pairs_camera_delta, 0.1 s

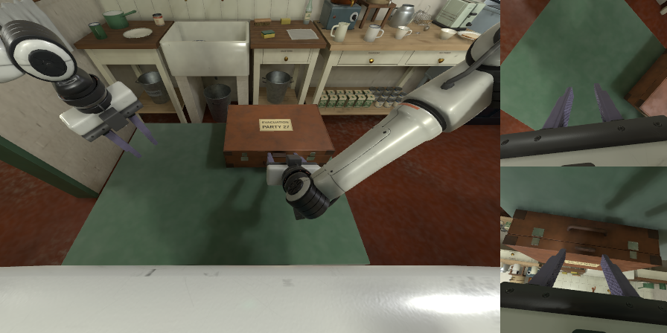R 107 -31 555, 0 -35 94, -100 0 0, 75. L -303 -57 478, 0 42 91, 65 -69 32, 45. Base. Head 0 55. Camera 560, 0 -57 -82

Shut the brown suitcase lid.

R: position x=+9 y=+1 z=-22 rotation rx=-3.3 ry=+0.2 rz=+0.2 | L: position x=+0 y=+0 z=+0
